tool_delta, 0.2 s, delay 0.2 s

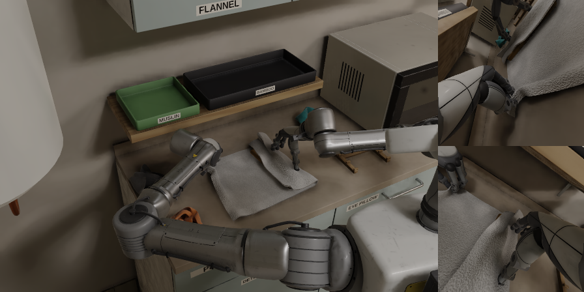R 216 950 1186, -10 99 -3, -44 -2 90, 104, tips 9 -10 133, 25 112 135, 7 112 135, -12 113 132. L -48 967 1162, -18 93 32, -74 8 -66, 0, tips 18 -45 133, 25 -62 136, 7 -62 137, -11 -53 131. Base. Camera 996, 0 61 80, 100 1 0

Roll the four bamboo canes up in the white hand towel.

R510499501500499500499t500501500i500501500m500500500r500499500 L500500500500500500499t501485494i498513495m499509496r500500500
